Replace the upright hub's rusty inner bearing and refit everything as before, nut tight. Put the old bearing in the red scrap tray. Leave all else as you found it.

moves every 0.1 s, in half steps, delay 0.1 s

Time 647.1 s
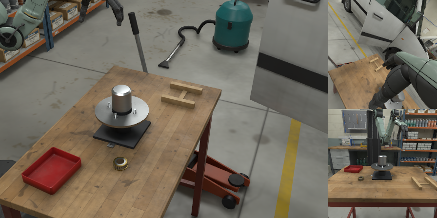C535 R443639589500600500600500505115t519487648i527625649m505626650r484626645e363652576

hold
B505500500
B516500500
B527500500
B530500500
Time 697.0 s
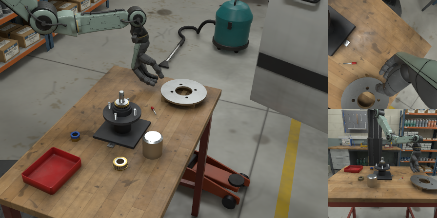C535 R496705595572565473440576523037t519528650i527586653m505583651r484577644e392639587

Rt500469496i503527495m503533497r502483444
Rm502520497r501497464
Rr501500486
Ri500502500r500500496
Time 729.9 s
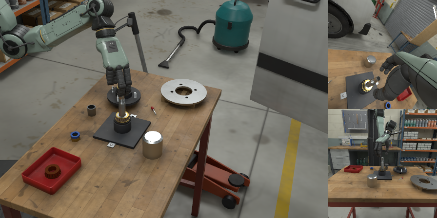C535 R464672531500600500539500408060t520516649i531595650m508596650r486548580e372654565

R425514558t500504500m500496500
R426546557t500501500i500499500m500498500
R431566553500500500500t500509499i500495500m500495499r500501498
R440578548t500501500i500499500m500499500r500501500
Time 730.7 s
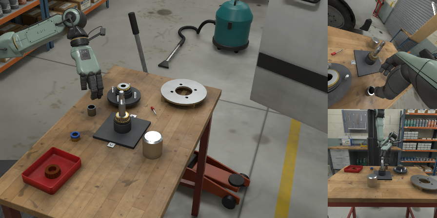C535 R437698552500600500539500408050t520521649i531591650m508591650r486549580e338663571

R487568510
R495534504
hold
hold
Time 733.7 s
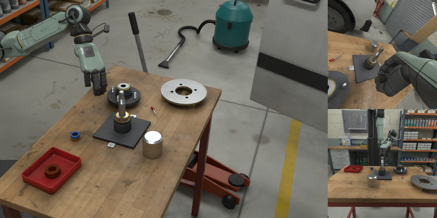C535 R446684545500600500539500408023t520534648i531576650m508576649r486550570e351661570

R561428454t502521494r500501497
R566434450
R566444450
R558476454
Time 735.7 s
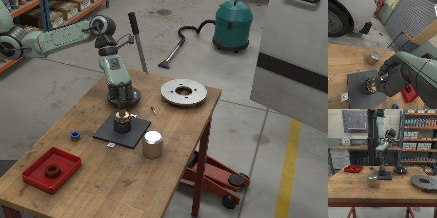C535 R466693530500600499539499408023t520534648i531576650m508576649r486551567e367656566

R500538500t502516496i498491498m500492497
R500522500t500505499i499497499m500497499
Rt500499500i500501500m500501500
hold
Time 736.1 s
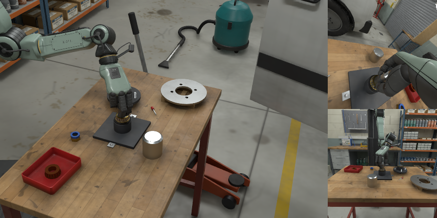C535 R466698529501600499539499408025t520533648i531577650m508576650r486551567e366656566

R500504500i500501500m500501500
Rt500499500i500501500m500501500
Rt500497500i500503500m500503500
Rt500493500i500508500m500508500r500499504
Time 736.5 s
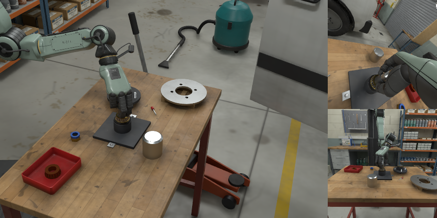C535 R466699530501600499539499408029t520531648i531579650m508578650r486551567e366656566

Rt500491500i500510500m500511500r500497507
Rt500492500i500510500m500510500r500498509
Rr500499507
Rr500500505
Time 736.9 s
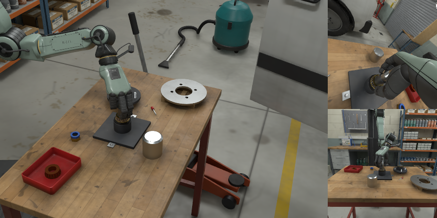C535 R466699529501600499539499408049t519522648i531590650m508590650r486549576e366656566

R500492500r500500503
R499478502
R499458502r500500501
R500436500
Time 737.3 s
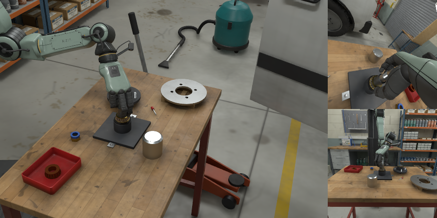C535 R466694530501600499539499408051t519521648i531591650m508591650r486549579e366656566

R503420500t500497500i500503500m500503500
R502412501t500494500i500506500m500507500
R503420512500490503500t500491500i500509500m500510500
R515444537500468503500t500489500i500510500m500511500
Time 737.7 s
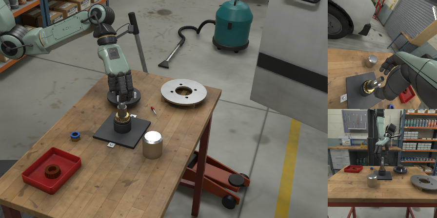C535 R467676531501600499542499409062t519516648i531597650m508597650r486549579e371654566

R522472560500448500500t500490500i500510500m500510500
R519498573500436500500t500493500m500506500
R510516576502434501500
R505524575502434501500
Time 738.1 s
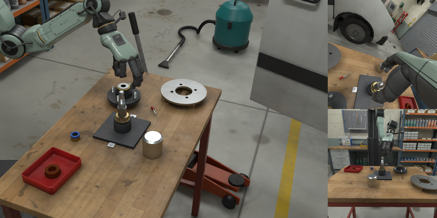C535 R470673543500600499573499432081t519507649i531606650m508606650r486549579e369655567

R501530574501432498500
R497536573501432498500
R491540571503432500500
R486542567503434500500
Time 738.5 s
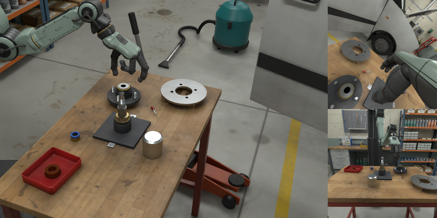C535 R470681562500600499599500483081t519506649i531606650m508606650r486549579e361658568

R481546564503434500500
R479550560502434501500
R480554553502442501500
R482560539504464501500
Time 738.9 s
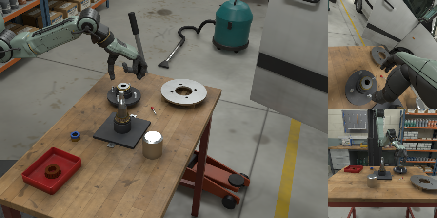C535 R466691575500600498595500531081t519506649i531606650m508606650r486549579e357660568

R488556526504482501500
R491532511
hold
R500500500
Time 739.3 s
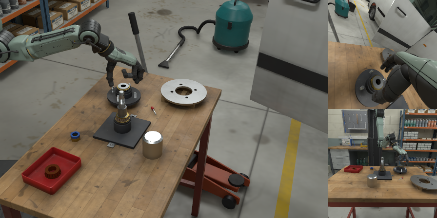C535 R464699578500600500592500539081t519506649i531606650m508606650r486549579e354660568

hold
R500512500
R500538500
R497554500t500504500i500497500m500497500
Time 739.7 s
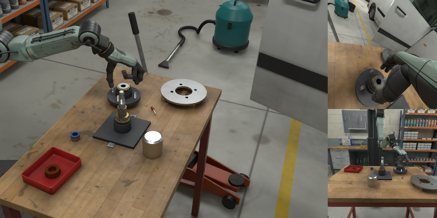C535 R464702578500600500592500538082t519506649i531606650m508606650r486549579e354660568

R497552500t500508500i500494500m500494500
R498538499t500511500i500491500m500491500
R498518499t500512500i500490500m500489500
Rt500511500i500489500m500489500
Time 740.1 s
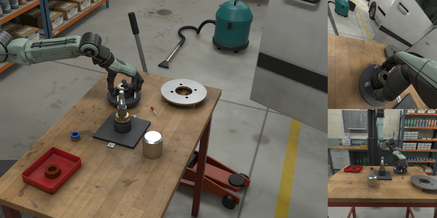C535 R464711578500600500592500538066t519515649i531599650m508599650r486549579e352661568

Rt500497500i500493500m500501500
Rt501514498i499493499m500493498r500500499
Rt503535492i498484497m500484495r500500497
Rt505553483i497475495m499474492r500500496
Rt505552483i497474495
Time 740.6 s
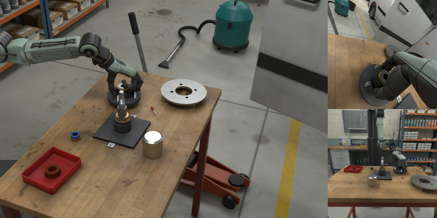C535 R464711578500600500592500538059t519518648i531595650m508596649r486549577e352661568

Rt505553482i497471494m499471492r500500497
Rr500500497
Rr500500497
Rr500501497
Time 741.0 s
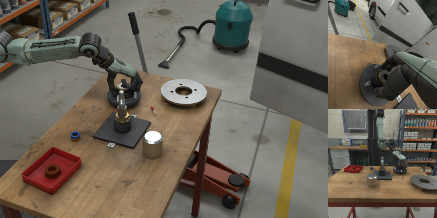C535 R464711578500600500592500538058t519518649i532595650m507595650r486549573e352661568

R503498500
Rr500501497
hold
Rt506554481r500501497
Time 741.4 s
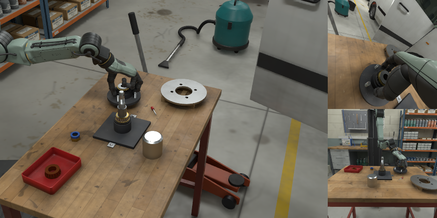C535 R464711578500600500592500538058t519518649i532594650m507595650r486550570e352661568

hold
R500486500
R501468498
R502438494
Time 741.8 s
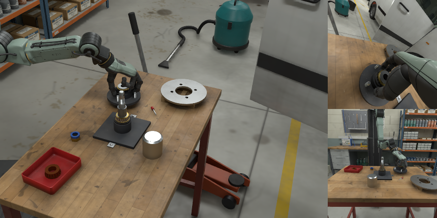C535 R463710578499600500592501538057t520518649i532594650m506595650r486551568e352661568

R504408485500500497500
R502382471
R501384456
R504394445
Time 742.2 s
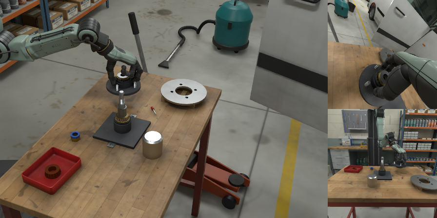C535 R464690572500600500592500538057t520518649i532594650m506595650r486551568e357660566

R503408437
R505410431500502500500
R503416427
R502422423
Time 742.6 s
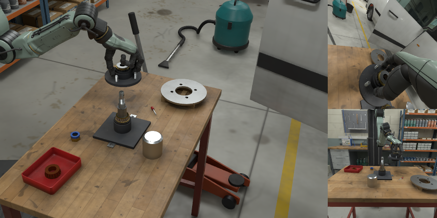C535 R465675560500600500593500538057t520518649i532594650m506594650r486551568e363657562

R502426418
R504432417
R503440414
R501468420
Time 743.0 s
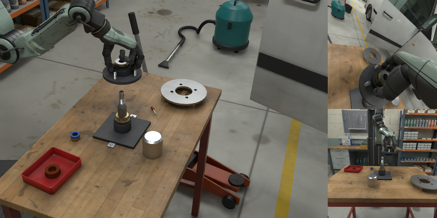C535 R466662539500600500593500538057t520518649i532594650m506594650r486551568e374651551

R501500433
R499530462
R499544489
R496550502
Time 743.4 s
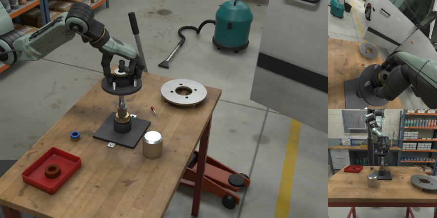C535 R467669529499600501593500538057t520518649i532594650m506594650r486551568e373651547

R498546503
R498526503
hold
R497486500
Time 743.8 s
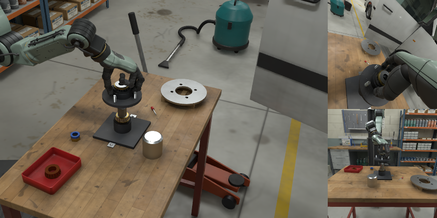C535 R467678529499600500593500538057t520518649i532594650m506594650r486551568e370652549

hold
hold
hold
hold
R493484502
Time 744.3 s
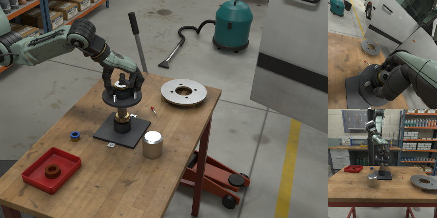C535 R467677529500600500593500538057t520518649i532594650m506594650r486551568e369652549

hold
hold
hold
R497488500
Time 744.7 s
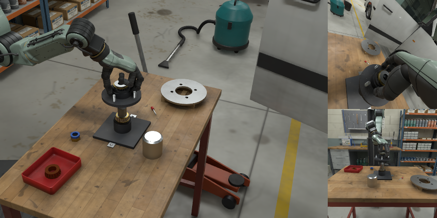C535 R466677529500600500593500537057t520518649i532594650m506594650r486551568e369653549

R497498500
R497510500500502497500
R499518502
R499520502
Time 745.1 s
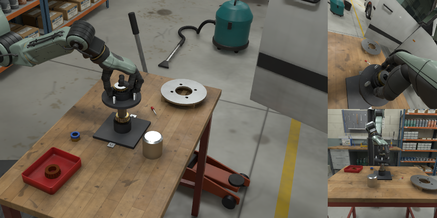C535 R466681529500600500593500537057t520518649i532594650m506594650r486551568e367654550

R497516500
R497512500
R497508500
R496506502
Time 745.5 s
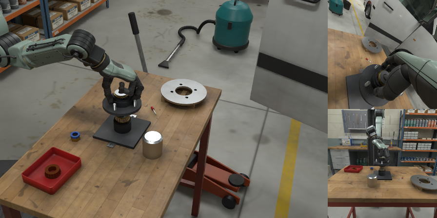C535 R467687529501600500593500537057t520518649i532594650m506594650r486551568e366654551

R497498500
R497490500
hold
hold
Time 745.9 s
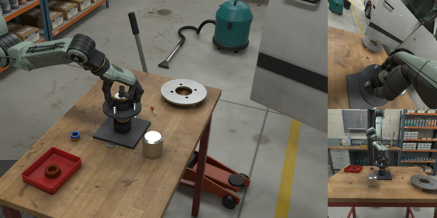C535 R466689529501600500593499537057t520518649i532594650m506594650r486551568e365655551

R497496500
R499508502
R497514500
R497510500
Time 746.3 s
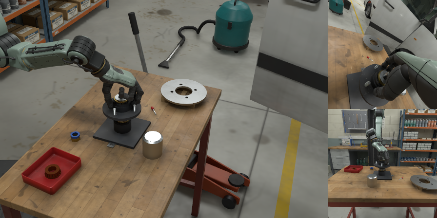C535 R466693529501600500593500537057t520518649i532594650m506594650r486551568e365655551

R497506500
R499510502t503542489i497479496m501479494r500501500
R499504502t501515498i499493499m501493498
R496502502t500499500i500501500m500501500r500499500
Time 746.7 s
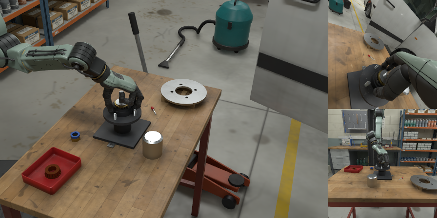C535 R467696529501600500593499537058t520518649i532594650m506595650r486551568e364655552

Rr500499500
Ri500501500
Rt500500499m500501500
Rt500498500i500503500m500503500
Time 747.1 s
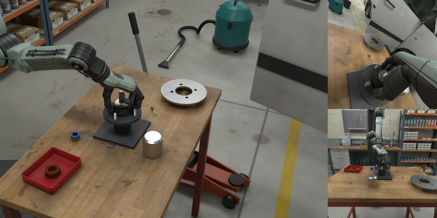C535 R467696529501600500593499537062t520515649i533596650m506596650r486550568e364655552

Rt500495500i499506500m501506500r500499503
Rt500492500i498510500m502510499r500499506
R500504500t500492500i499510500m502511500r500498508
R500506500t500493500i499508500m501509500r500499507
